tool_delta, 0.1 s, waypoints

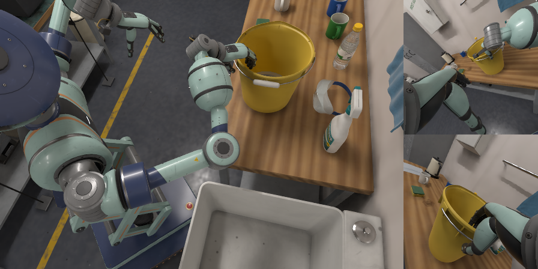R 68 724 686, 22 97 11, 90 -25 35, 41, tips 15 18 124, 21 74 126, 4 74 125, -12 74 122. L -245 604 688, 0 100 0, -86 0 -51, 96, tips 15 12 123, 21 -106 124, 4 -106 125, -13 -107 122. Camera 1787, -9 87 49, 100 10 0

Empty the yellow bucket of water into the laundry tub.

R499502535500500500489t500505500i500492500m500493500r500493500 L500499500500500500500
